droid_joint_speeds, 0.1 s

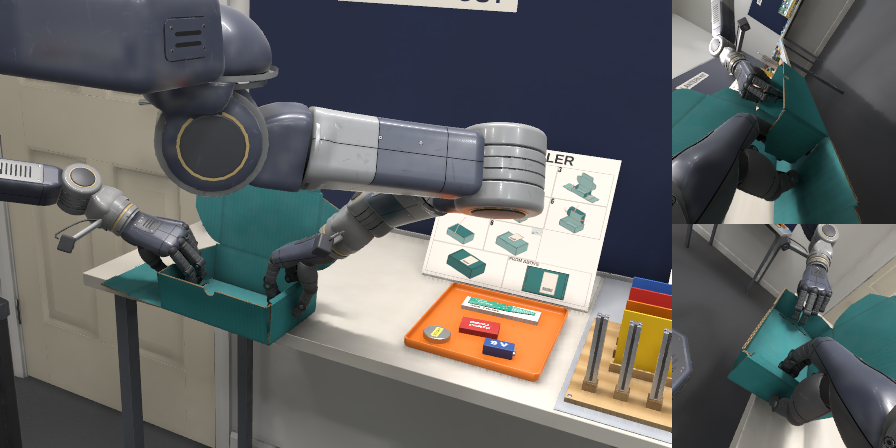R joints 51 81 -116 93 127 -39 -75, 420 -104 839, 1 13 -99, 3 99 13, 17, tips 16 29 124, 23 61 125, 7 62 124, -10 44 55, -22 42 51. L joints 74 58 -113 100 107 -35 -93, 424 103 829, 39 -29 -87, 2 95 -31, 20, tips 15 -30 124, 23 -64 125, 6 -65 125, -10 -40 67, -21 -39 60. Torso joints 572. Base. Camera -469 -616 1344, 85 41 -33, 45 -89 5

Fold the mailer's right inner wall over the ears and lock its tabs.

[0.00, 0.00, 0.00, 0.00, 0.00, 0.00, 0.00, 0.98, 0.000, 0.000, 0.000, 0.000, 0.000, 0.000, 0.000, 0.000, 0.000, 0.000, 0.000, 0.000, 0.000, 0.000, 0.000, 0.00, 0.00, 0.00, 0.00, 0.00, 0.00, 0.00, 0.84, 0.000, -0.040, -0.010, 0.000, 0.030, 0.000, 0.000, 0.015, -0.011, 0.000, -0.001, -0.021, 0.000, 0.000, 0.000, 0.000, 0.000, 0.000, 0.00]
